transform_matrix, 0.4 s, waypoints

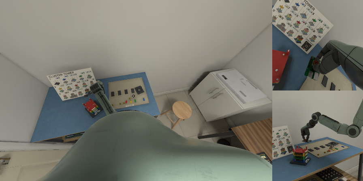R 627 240 167, 3 0 -100, 98 21 3, 6, tips 18 37 149, 22 70 150, 8 54 75, -14 52 67. Base. Camera 97 -14 941, 52 -11 -85, -20 -98 0
matrix: -0.211 0.977 0.025 0.627 0.978 0.211 0.002 0.240 -0.004 0.025 -1.000 0.167; gripper: 0.006; thumb: 0.018 0.037 0.149; index: 0.022 0.070 0.150; middle: 0.008 0.054 0.075; ring: -0.014 0.052 0.067
base: 0.000 0.000 0.000

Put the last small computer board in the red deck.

matrix: -0.409 0.913 0.016 0.580 0.913 0.409 0.006 0.309 -0.001 0.017 -1.000 0.211; gripper: 0.000; thumb: 0.021 0.054 0.144; index: 0.024 0.054 0.144
